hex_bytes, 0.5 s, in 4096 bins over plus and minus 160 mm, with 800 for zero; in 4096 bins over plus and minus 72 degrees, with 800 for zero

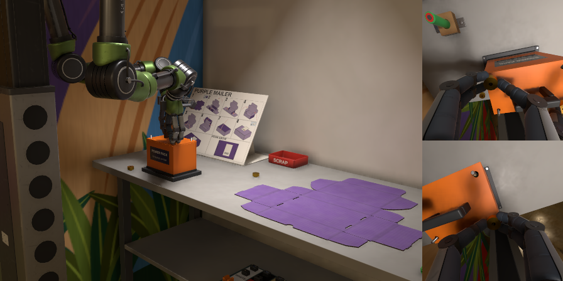R -127 338 1515, 0 100 -1, 50 -1 -87, 14, tips 0 -16 144, 12 15 146, -12 15 146. L -156 340 1660, 0 100 0, 47 0 -88, 13, tips 0 15 143, 12 -15 145, -12 -16 146. Base. Camera 1285, 0 22 98, 100 -1 0

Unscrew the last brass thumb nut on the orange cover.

7EF7F88077FB8012A7FFE8008017FF8007F37F68007FE7FE8177F38078047F82B0FFF8007C97E38008297F28008287FE800800800
